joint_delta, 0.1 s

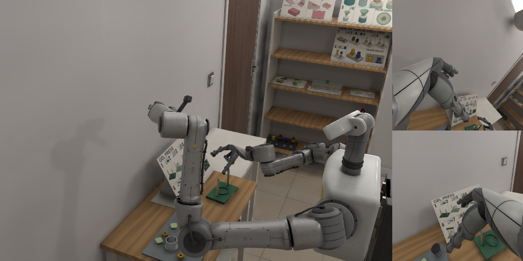R joints 20 62 -36 136 -2 -75 127, 609 -285 300, 65 41 -64, 66 -72 21, 104, tips 9 -10 133, 26 112 135, 6 113 135, -11 44 72. L joints 71 35 3 105 74 -87 73, 651 109 697, -4 -89 -45, -98 13 -16, 104, tips 9 10 133, 25 -112 135, 7 -113 135, -11 -113 131. Torso joints 786. Base. Camera 101 1242 1252, 34 -83 -44, -92 -39 3

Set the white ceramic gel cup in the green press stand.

R520496461508541439576500t500500500m500500500 L501500500499500500500500 T499
